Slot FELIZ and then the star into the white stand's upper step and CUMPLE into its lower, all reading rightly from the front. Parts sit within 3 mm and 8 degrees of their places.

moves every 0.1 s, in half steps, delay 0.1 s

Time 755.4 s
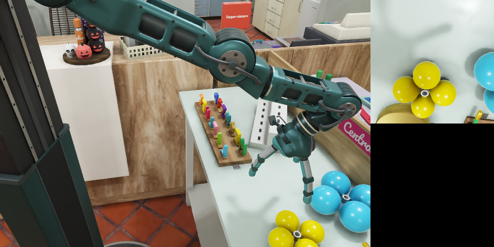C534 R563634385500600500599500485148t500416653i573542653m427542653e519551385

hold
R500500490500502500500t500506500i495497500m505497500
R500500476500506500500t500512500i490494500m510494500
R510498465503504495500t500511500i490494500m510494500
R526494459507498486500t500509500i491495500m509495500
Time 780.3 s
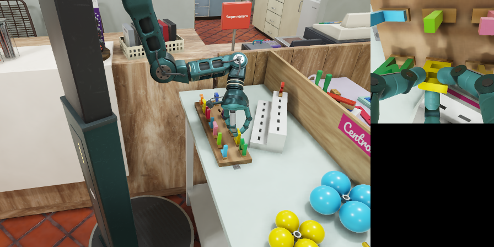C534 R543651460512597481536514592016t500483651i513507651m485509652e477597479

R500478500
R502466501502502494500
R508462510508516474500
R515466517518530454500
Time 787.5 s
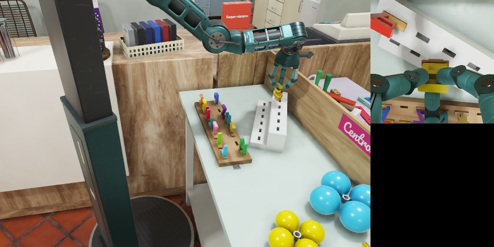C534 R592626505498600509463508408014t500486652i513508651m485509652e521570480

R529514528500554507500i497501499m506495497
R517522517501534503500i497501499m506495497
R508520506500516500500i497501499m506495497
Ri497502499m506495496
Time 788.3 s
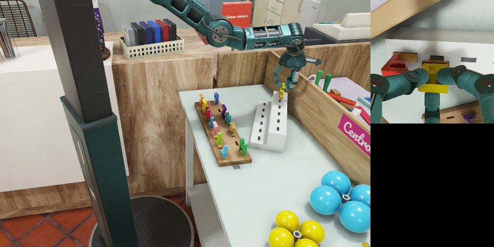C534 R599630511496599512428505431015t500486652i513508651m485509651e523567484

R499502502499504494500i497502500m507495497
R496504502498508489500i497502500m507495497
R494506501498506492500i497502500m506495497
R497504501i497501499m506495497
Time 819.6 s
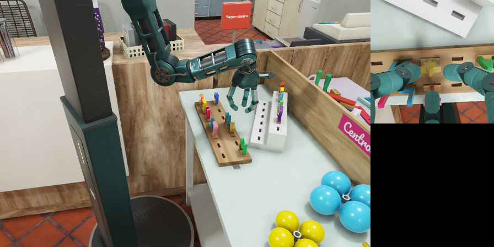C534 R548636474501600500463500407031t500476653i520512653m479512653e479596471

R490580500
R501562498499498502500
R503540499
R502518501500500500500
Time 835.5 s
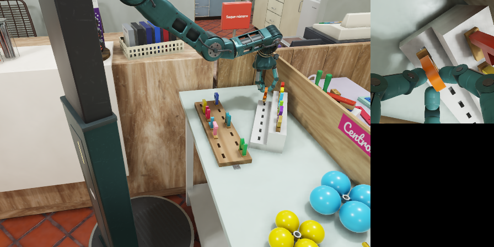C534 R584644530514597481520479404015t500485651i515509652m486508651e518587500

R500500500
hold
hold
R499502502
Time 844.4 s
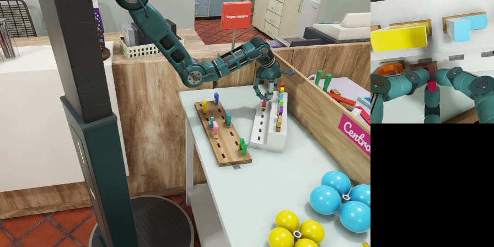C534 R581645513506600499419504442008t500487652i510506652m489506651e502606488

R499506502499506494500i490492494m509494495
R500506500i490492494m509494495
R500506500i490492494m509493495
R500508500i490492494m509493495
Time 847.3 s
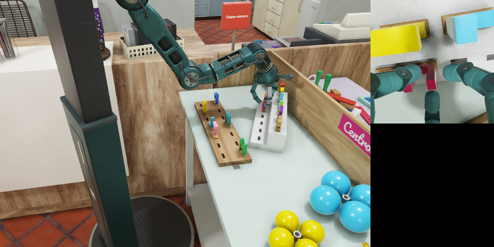C534 R581650513509600498417506444029t500477652i520511652m480511652e499608488

R500496500
R500484500e500484500
R500466500e500466500
R500452500e502456501
R500448500e502456501
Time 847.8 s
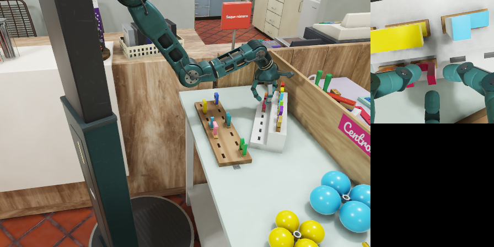C534 R581645513509600498417506444029t500477652i520511652m480511652e499602488

R500452500e502458501
R500460500e500460500
R500462500e500460500
R500462500e500460500
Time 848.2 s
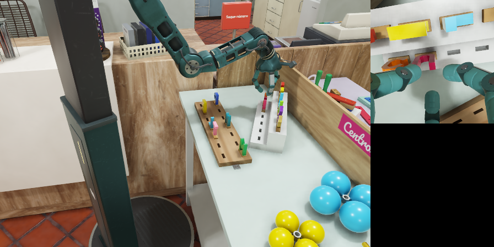C534 R581635513509600498417506444029t500477652i520511652m480511652e500593488

R500468500e498460499
R500484500e497472501
hold
hold
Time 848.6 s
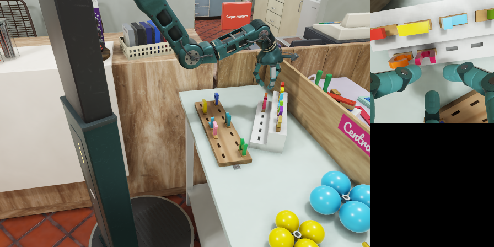C534 R581629513509600498417506444029t500477652i520511652m480511652e499587488

hold
hold
R494486491500498500500
R489476478499494497500
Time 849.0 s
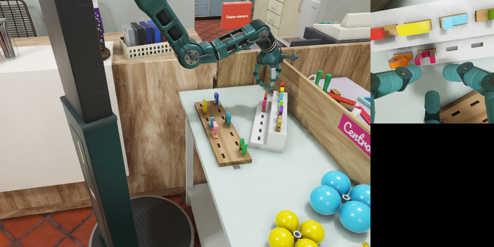C534 R581629513509600498418506444029t500477652i520511652m480511652e499587487

R477474452499488497500
R464478429499482497500
R457486414501476496500
R453494409499474494500
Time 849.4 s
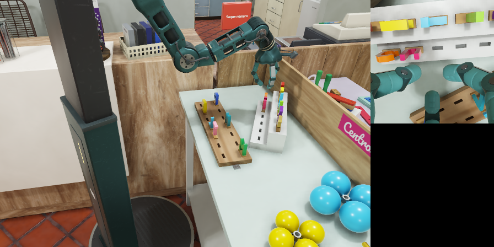C534 R577625503511599499423508437029t500477652i520511652m480511652e495590483

R455500408499476494500
R455504408499476494500
R453510409498476496500
R455516410498476496500
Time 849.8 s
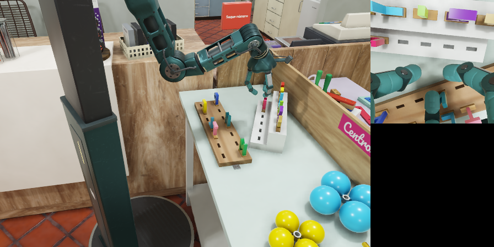C534 R566624481517599501438512422029t500477652i520511652m480511652e484595472

R458522410496476495500
R457528412496476495500
R457534414496476495500
R458542417496478495500
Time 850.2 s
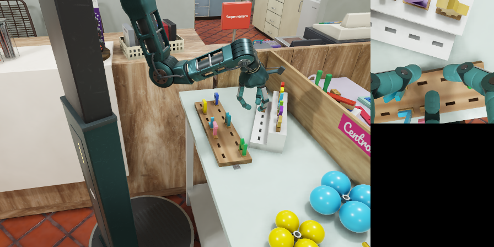C534 R556630462521598503453513412029t500477652i520511652m480511652e478596467

R464556426498480496500
R468568437498482496500
R479576456497488498500
R490576479
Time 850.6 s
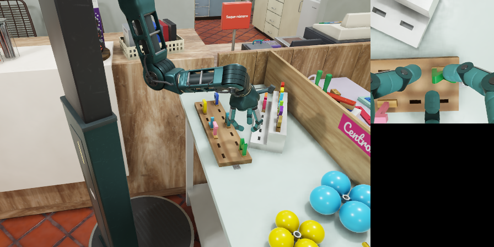C534 R549642447524597505467513407029t500477652i520511652m480511652e475597464

R497558493
R499538497
R500518500
hold
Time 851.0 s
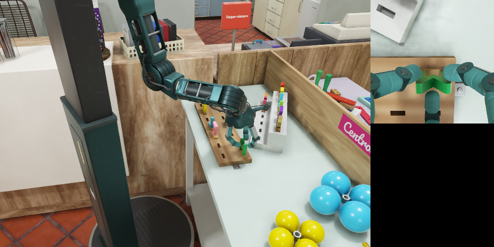C534 R548653445523597505468512406029t500477652i520511652m480511652e475596463

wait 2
Rt500502500i498499500m501499500
Rt500504500i496498500m503498500
Rt500504500
Rt500504500i496498500m503498500
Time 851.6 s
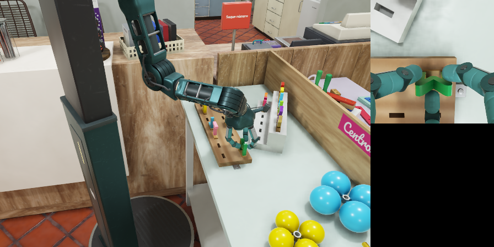C534 R548654445524597504468512406026t500479652i519511652m481511652e475597464

Rt500504500i497498500m503498500
Rt500501500i499499500m501499500
Rt500503498i495497497m505497497
Rt500503498i494497497m506497497
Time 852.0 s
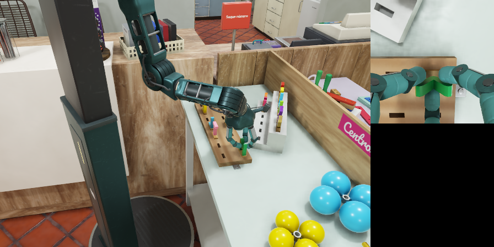C534 R548654445524597504468512406019t500482652i515509652m484509652e475597464

Rt500504498m506496497
R500496500t500503499i495497498
R500488500
R500478500
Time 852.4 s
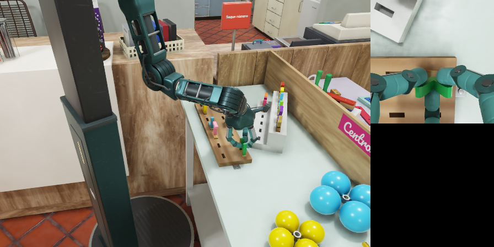C534 R548653445523597504467512406016t500484651i513507651m484509652e475597464

R504466505
R517458529502506501500
R531454558501514503500
R542462580499518504500
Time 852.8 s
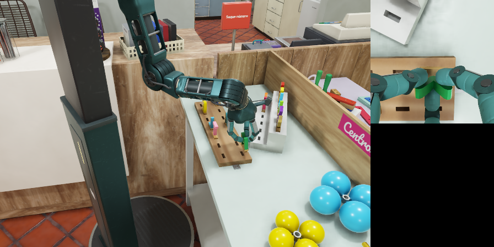C534 R550647448523597504466512407015t500485651i512507651m484509652e475597464

R547474591501520506500
R551482594502522504500
R551488594502524504500
R549492595502524504500
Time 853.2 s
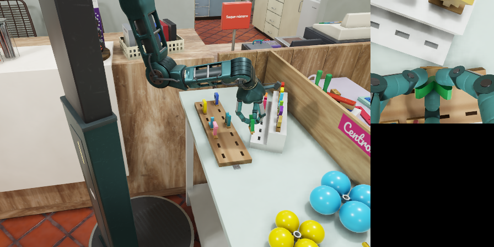C534 R559640466520598501452511413014t500485651i512507651m484509652e477597470

R549496595502524504500
R550502596501522503500
R550508596499522504500
R548516589501522503500
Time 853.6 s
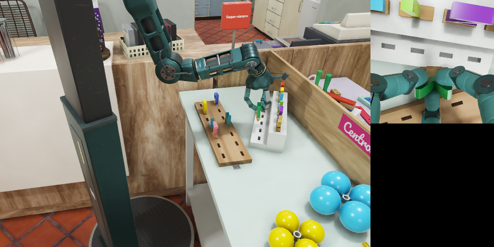C534 R570640486516599498437509423014t500485651i512507651m484509652e484595476

R541522577501520503500
R526528550502512501500
R511526522500506500500
R501518506
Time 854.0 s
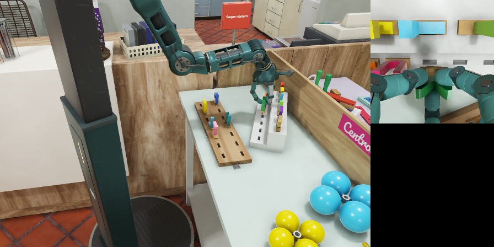C534 R579645503513599496427507432014t500485651i512507651m484509652e493591483

hold
hold
hold
R503504499501496498500
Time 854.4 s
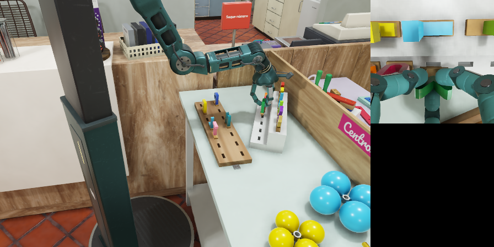C534 R579647504513599496426507433014t500485651i512507651m484509652e493591483

R504506501502494497500
R503506499
R500506500
R500508500
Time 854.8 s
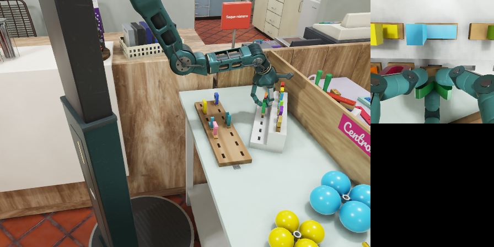C534 R579648504515599497428509431014t500485651i512507651m484509652e493591482

R500508500
R500510500
R500512500
R500514500
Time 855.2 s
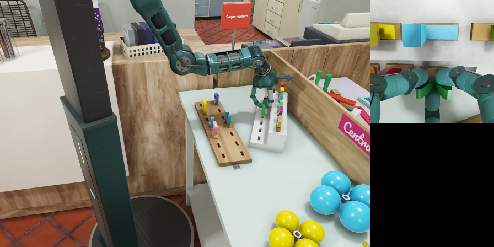C534 R579650504515599497428508431014t500485651i512507651m484509652e493591482

R500512500
R500508500
hold
hold
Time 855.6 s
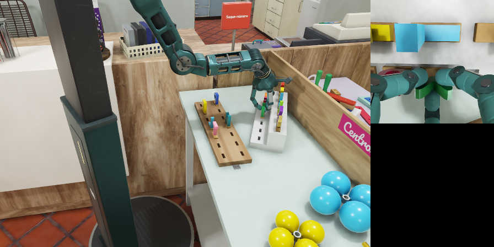C534 R579652504515599497428509431014t500485651i512507651m484509652e493591482

Rm506497498
R499500502t500499501i500500499m503498499
Rt500495501i505503501m499501500
Rt500492502i508505502m496502501
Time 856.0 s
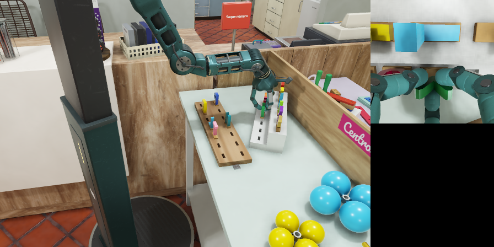C534 R579652504515599497428509431015t500485651i512507651m484509652e493591482

Rt500492501i508505502m496502500
hold
Rt500498500m498501500
hold
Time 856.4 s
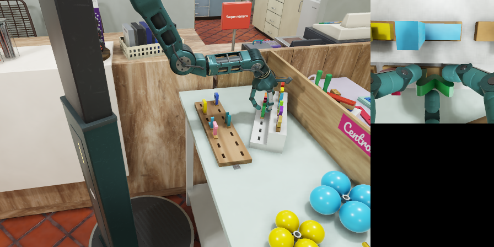C534 R579652504515599497428508431029t500477652i520511652m481511652e493591482

hold
R498498499t500501500
R498494499
R498480499
R499460502499498502500
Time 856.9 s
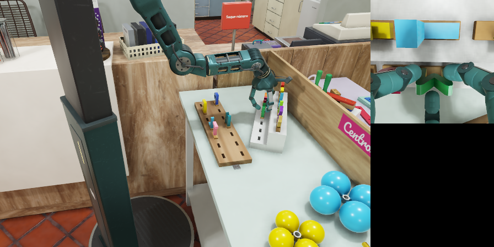C534 R579650504515599497428509431030t500477652i521512653m480512652e493591482

R488436506498488503500
R474422516497476505500
R451436529494458508500
R433458541495440511500
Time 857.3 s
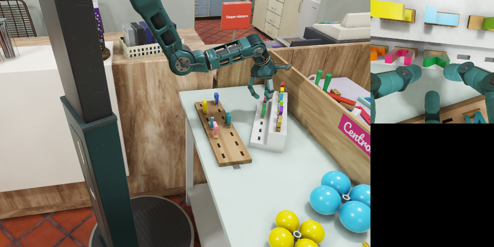C534 R575637506513599497437506422030t500477652i521512653m480512652e492591483

R425478548494432513500
R425490548495432514500
R424500547497430515500
R424506547500430514500
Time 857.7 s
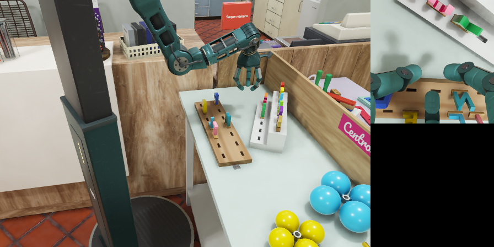C534 R559633515506600497481498402030t500477652i521512653m480512652e491592484

R423514548500430514500
R423522548501430513500
R423534548503430514500
R426544546504434515500
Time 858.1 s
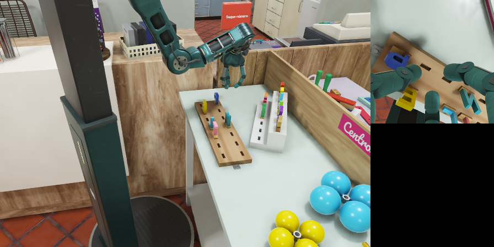C534 R542636526498600498533498406030t500477652i521512653m480512652e489592488

R440554537505446511500
R458562525504462508500
R478552514502480504500
R494534505
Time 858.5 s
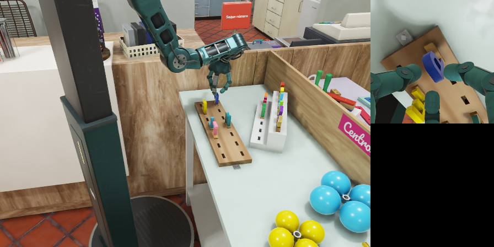C534 R530649533492600498565504424030t500477652i521512653m480512652e487592491

R500518500
R501506498
hold
hold
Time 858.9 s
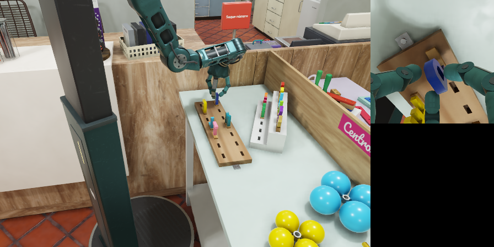C534 R530652533492600498565504424030t500477652i521512653m480512652e487592491

Rt500503500i497498500m502499500
Rt500505500i495497500m504498500
Rt500505500
Rt500505500i495497500m504498500
Rt500501499i498499499m501499499
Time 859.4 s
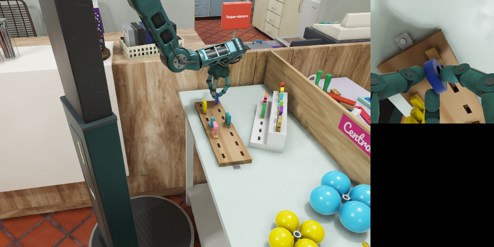C534 R530652533492600498565504424021t500482652i516510653m483510652e487592491

Rt500504498i494497497m505497498
Rt500504498i494496496m506497497
R500496500i494497497
R500490500m503498499
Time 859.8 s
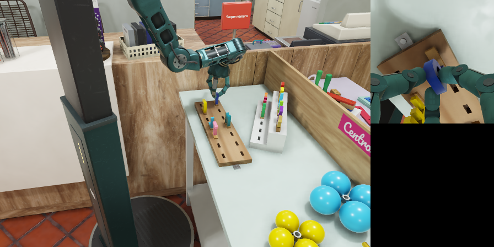C534 R530651533492600498565504424016t500485651i515509652m486508651e487592491

R500478500
R499470497502496497500
R503474492509484480500i494496497
R507484486516468463500
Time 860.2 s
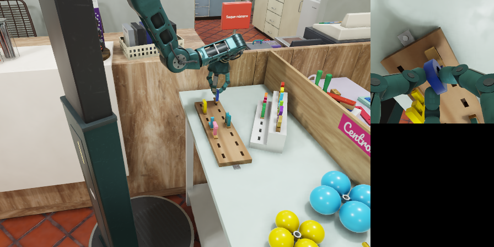C534 R531646532498600501569502427016t500485651i515509652m486508651e485594490

R511490481515456454500
R515492479510450454500
R519496479503446453500
R522498476499444453500
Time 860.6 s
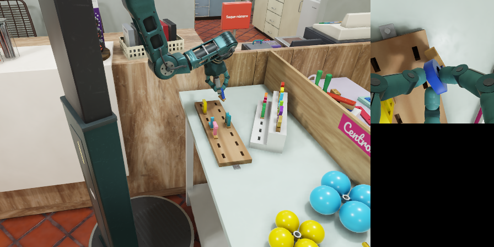C534 R534644529525596514586484451016t500485651i515509652m486508651e477597486

R524496475492442455500
R525496474485442458500
R525496474477442462500
R527498472472442466500
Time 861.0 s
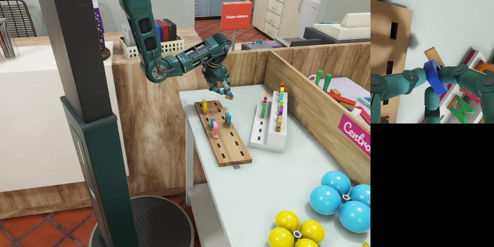C534 R540644523547585523588454491016t500485651i515509652m486508651e470598482

R529498472468442473500
R532496471464442478500
R534496472461440483500
R533496470459440489500
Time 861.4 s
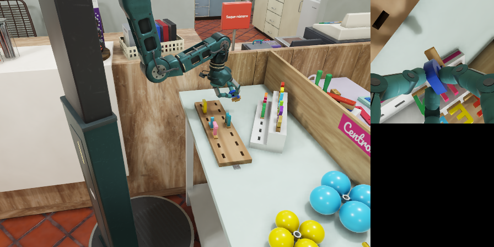C534 R547643517553581525571442540016t500485651i515509652m486508651e470598482

R535496471458442498500i494495497m502499499
R535496471456444504500i494495497
R535496471458444512500i494495497m502500499
R535498471459444520500i494495497m502500499
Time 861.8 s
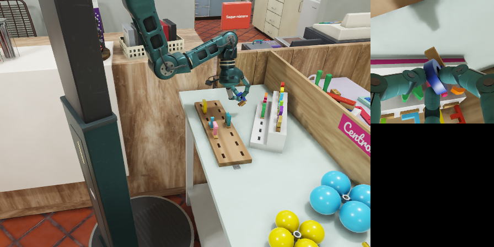C534 R554642510543588521543460581016t500485651i515509652m486508651e477597486

R538498470460444526500i494495497m502500499
R539496469463444528500i494495497m502500499
R544496465469442530500i494495497m502500499
R549500458475442529500i494495497m502500499
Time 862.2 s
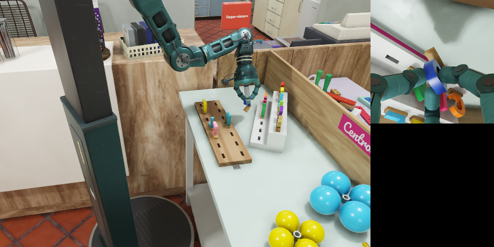C534 R563642502515599506503493600016t500485651i515509652m486508651e494589492

R558502448484452523500i494495497m502500499
R562504443490468515500i494495497m502500499
R546510454495484507500i494495497m502500499
R524516475i494495497m502500500
